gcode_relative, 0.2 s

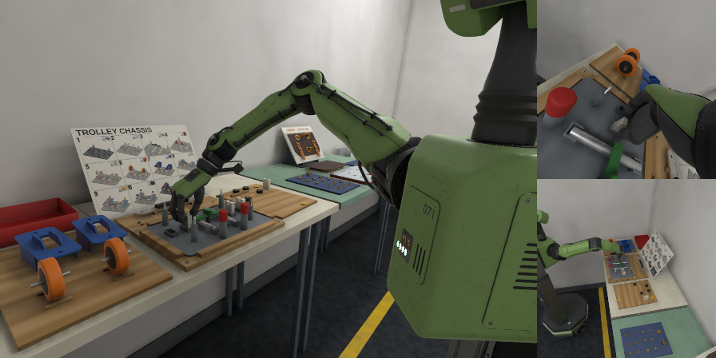R 536 -403 56, 12 -7 -99, 68 73 3, 9, tips 15 34 124, 24 57 126, 6 59 125, -10 42 56. Base. Camera 332 349 383, -2 -97 -26, -100 0 6

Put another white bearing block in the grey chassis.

G91 G1 X0.0 Y0.0 Z0.0 A0.0 B0.0 C0.0 S7.6
M100 (thumb) -1.4 -14.1 4.5
M100 (index) 1.5 7.6 2.9
M100 (middle) 0.2 6.0 2.6
